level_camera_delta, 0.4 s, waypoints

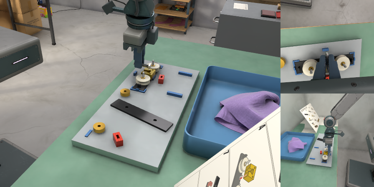R 9 332 670, 2 98 20, 34 -20 92, 6. Camera 394, 2 55 84, 100 -3 0

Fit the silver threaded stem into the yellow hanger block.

R500506502500502500494
